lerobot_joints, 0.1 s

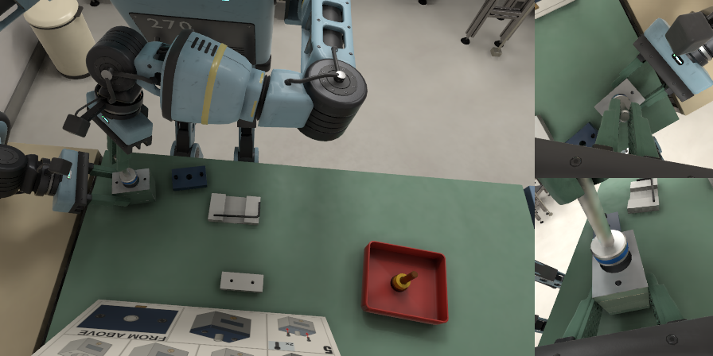R joints 90 50 -79 102 125 -58 -70, 451 -106 31, -19 80 -57, 97 24 0, 48. L joints 116 7 -81 103 77 -88 55, 444 -84 139, 28 -21 -94, -64 -77 -2, 11. Torso joints 434. Base. Camera 768 176 740, -46 1 -89, -7 100 5
{"right_j1.pos": 90.3, "right_j2.pos": 50.3, "right_j3.pos": -79.0, "right_j4.pos": 101.6, "right_j5.pos": 124.9, "right_j6.pos": -58.0, "right_j7.pos": -70.5, "right_grip.pos": 44, "left_j1.pos": 115.8, "left_j2.pos": 7.3, "left_j3.pos": -81.0, "left_j4.pos": 103.0, "left_j5.pos": 76.8, "left_j6.pos": -87.6, "left_j7.pos": 55.2, "left_grip.pos": 10, "t1.pos": 433.6, "forward.pos": 0.0, "left.pos": 0.0, "turn_left.pos": 0.0}

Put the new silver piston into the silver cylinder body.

{"right_j1.pos": 90.3, "right_j2.pos": 50.4, "right_j3.pos": -79.0, "right_j4.pos": 101.7, "right_j5.pos": 124.8, "right_j6.pos": -57.9, "right_j7.pos": -70.5, "right_grip.pos": 35, "left_j1.pos": 115.3, "left_j2.pos": 7.4, "left_j3.pos": -81.4, "left_j4.pos": 103.1, "left_j5.pos": 76.2, "left_j6.pos": -87.3, "left_j7.pos": 55.3, "left_grip.pos": 0, "t1.pos": 433.7, "forward.pos": 0.0, "left.pos": 0.0, "turn_left.pos": 0.0}
